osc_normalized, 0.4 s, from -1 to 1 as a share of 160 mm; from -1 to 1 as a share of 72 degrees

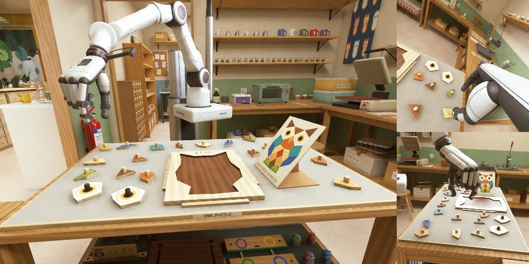R 428 -578 1010, 0 1 -100, 79 -62 -1, 35, tips 21 26 177, 22 103 178, 8 62 106, -14 57 94, -30 55 85. Base. Camera 1107 -564 1119, -85 45 -27, 48 88 -1

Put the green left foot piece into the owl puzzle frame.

[0.160, -0.157, -0.198, 0.001, -0.003, -0.220, 0.65, 0.000, 0.017, -0.001, 0.002, 0.003, 0.001, 0.001, -0.002, -0.007, 0.001, 0.006, 0.000, -0.003, 0.000, -0.005, 0.000, 0.000, 0.000]
